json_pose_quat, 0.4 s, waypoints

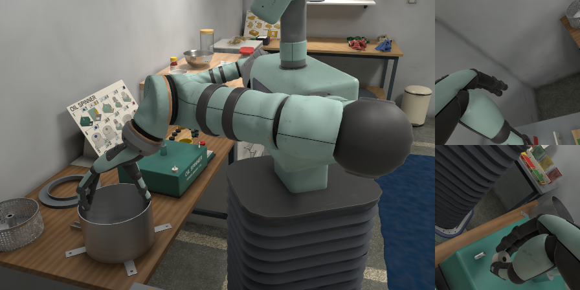R 194 -497 899, 0 0 -100, 23 97 0, 13, tips 13 25 104, 20 49 105, 6 52 105. L 460 289 1145, 0 0 -100, -100 8 0, 81, tips 13 10 103, 18 -89 104, 3 -90 105. Base. Camera 411 844 1501, -20 -88 -43, -97 23 -1
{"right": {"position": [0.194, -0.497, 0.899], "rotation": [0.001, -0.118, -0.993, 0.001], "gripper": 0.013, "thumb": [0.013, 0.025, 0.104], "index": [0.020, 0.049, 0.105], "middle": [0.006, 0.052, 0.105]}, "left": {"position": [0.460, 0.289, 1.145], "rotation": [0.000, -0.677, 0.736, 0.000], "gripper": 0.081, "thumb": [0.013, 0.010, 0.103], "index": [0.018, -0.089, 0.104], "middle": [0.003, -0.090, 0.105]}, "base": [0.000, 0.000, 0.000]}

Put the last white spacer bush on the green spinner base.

{"right": {"position": [0.180, -0.488, 0.892], "rotation": [0.002, -0.133, -0.991, 0.001], "gripper": 0.000, "thumb": [0.013, 0.038, 0.101], "index": [0.019, 0.044, 0.103], "middle": [0.005, 0.044, 0.102]}, "left": {"position": [0.459, 0.290, 1.145], "rotation": [0.001, -0.677, 0.736, -0.001]}}
